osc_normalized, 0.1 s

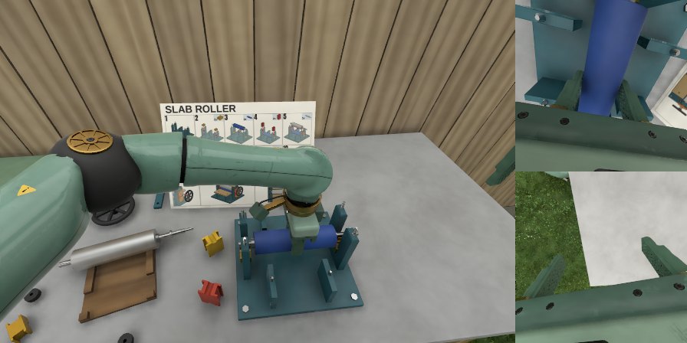R 321 -417 304, 1 0 -100, 99 15 1, 110. L 431 -116 93, 0 0 -100, 100 0 0, 49. Base. Head -6 43. Camera 154 -9 566, 73 -7 -68, -10 -100 0

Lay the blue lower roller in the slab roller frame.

[0.000, 0.000, 0.000, 0.000, 0.000, 0.000, -1.00, 0.003, 0.001, -0.009, 0.000, 0.000, 0.000, 0.28, 0.000, 0.000, 0.000, 0.000, 0.000]
